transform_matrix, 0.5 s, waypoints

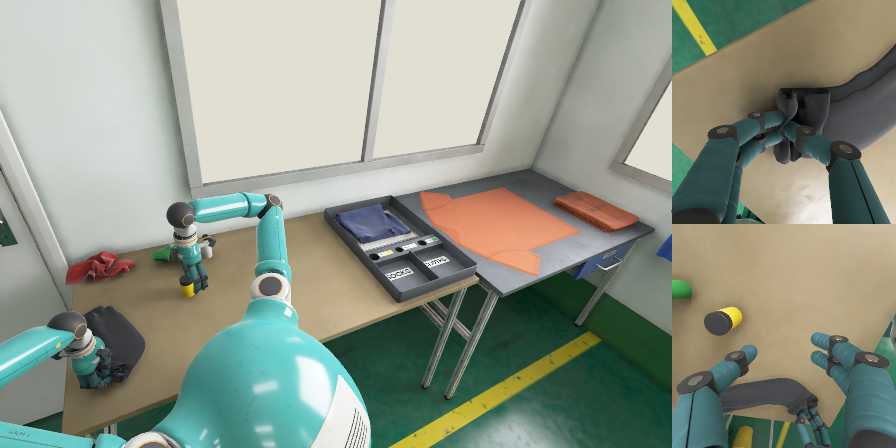R 370 -241 952, -1 0 -100, -89 46 1, 59, tips 0 -39 145, 12 37 147, -12 38 147. L 455 43 818, 5 -14 -99, 33 -93 14, 0, tips 0 7 141, 12 -8 144, -12 -8 144. Base. Camera -244 396 1727, 23 -80 -55, -94 -33 8
right matrix: -0.465 -0.886 -0.006 0.370 -0.886 0.465 0.003 -0.241 0.000 0.007 -1.000 0.952; gripper: 0.059; thumb: 0.000 -0.039 0.145; index: 0.012 0.037 0.147; middle: -0.012 0.038 0.147
left matrix: 0.941 0.334 0.050 0.455 0.337 -0.932 -0.136 0.043 0.001 0.145 -0.989 0.818; gripper: 0.000; thumb: 0.000 0.007 0.141; index: 0.012 -0.008 0.144; middle: -0.012 -0.008 0.144
base: 0.000 0.000 0.000

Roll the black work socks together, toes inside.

right gripper: 0.060; index: 0.012 0.038 0.147
left matrix: 0.941 0.334 0.048 0.455 0.337 -0.932 -0.132 0.041 0.000 0.141 -0.990 0.815; thumb: 0.000 -0.008 0.134; index: 0.012 0.005 0.138; middle: -0.012 0.005 0.139
